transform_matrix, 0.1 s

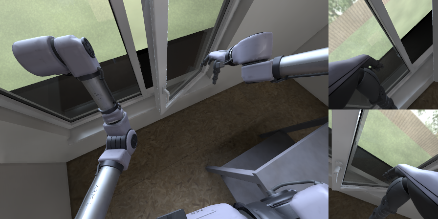R 534 -334 1182, 0 0 -100, 100 0 0, 96, tips 15 -12 123, 26 105 124, 5 106 125, -16 106 122, -40 102 103. L 600 167 1221, 0 0 -100, -100 0 0, 96, tips 15 12 123, 26 -105 124, 5 -106 125, -16 -106 122, -40 -102 103. Base. Camera 218 -17 1591, 41 -12 -91, -27 -96 0
right matrix: 0.000 1.000 0.001 0.534 1.000 0.000 0.001 -0.334 0.001 0.001 -1.000 1.182; gripper: 0.096; thumb: 0.015 -0.012 0.123; index: 0.026 0.105 0.124; middle: 0.005 0.106 0.125; ring: -0.016 0.106 0.122; little: -0.040 0.102 0.103
left matrix: 0.000 -1.000 -0.001 0.600 -1.000 0.000 0.000 0.167 0.000 0.001 -1.000 1.221; gripper: 0.096; thumb: 0.015 0.012 0.123; index: 0.026 -0.105 0.124; middle: 0.005 -0.106 0.125; ring: -0.016 -0.106 0.122; little: -0.040 -0.102 0.103
base: 0.000 0.000 0.000

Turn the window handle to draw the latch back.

right matrix: 0.000 1.000 0.000 0.534 1.000 0.000 0.000 -0.334 0.000 0.000 -1.000 1.182
left matrix: 0.000 -1.000 0.000 0.600 -1.000 0.000 -0.001 0.167 0.001 0.000 -1.000 1.222
base: 0.012 0.035 -0.026
